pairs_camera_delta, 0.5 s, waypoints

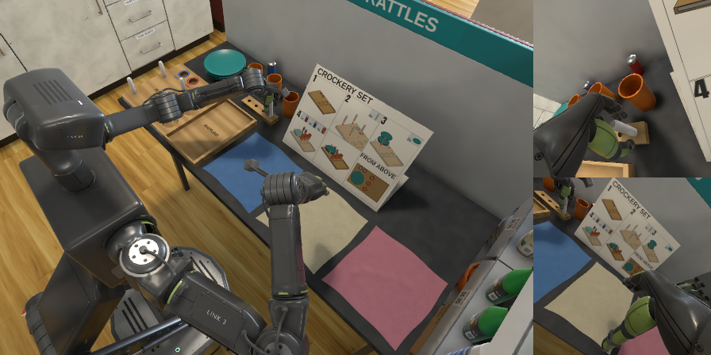R 85 63 872, -1 58 82, 65 -62 44, 96, tips 15 -12 123, 21 106 124, 4 106 125, -13 107 122, -28 104 102. L 14 -263 1261, 0 57 82, -40 75 -52, 40, tips 15 -19 124, 23 -74 125, 6 -75 125, -10 -41 66, -21 -39 59. Base. Camera 1753, 0 -57 -82

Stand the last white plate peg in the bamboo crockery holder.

R: position x=+0 y=-1 z=+0 | L: grip=-10 thumb thumb_x=+0 thumb_y=-5 thumb_z=+0 index index_x=+0 index_y=+6 index_z=+0 middle middle_x=+0 middle_y=+5 middle_z=+0 ring ring_x=+0 ring_y=+0 ring_z=+0 little little_x=+0 little_y=+0 little_z=+0 | base forward=+0 left=-1 turn_left=+0.0
